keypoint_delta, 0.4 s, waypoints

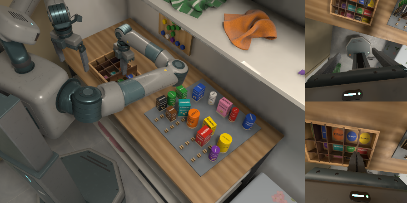R -159 1061 1046, -8 99 -7, 63 0 -77, 3. L -355 838 881, 0 100 0, 89 0 -46, 128. Base. Camera 1177, 0 79 62, 100 0 0

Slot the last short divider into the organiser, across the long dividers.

R502512502502499496497499503 L500500500500500500500500500 B500500500
